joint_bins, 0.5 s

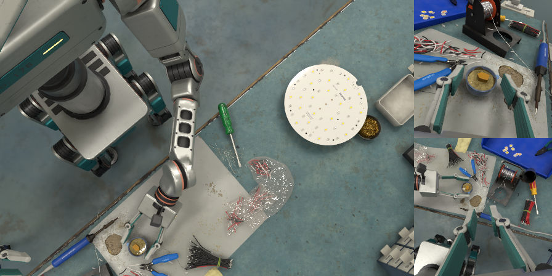R joints 110 74 -64 140 -116 105 11, 457 -286 299, 49 22 -85, 41 -91 0, 25. L joints 39 5 -40 94 -144 68 -51, 588 -136 27, 25 -85 -46, -96 -28 0, 70. Torso joints 204. Camera 600 119 1039, -11 10 -99, 66 76 0

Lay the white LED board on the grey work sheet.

128 128 128 128 128 128 128 44 97 159 165 182 142 139 150 89 128
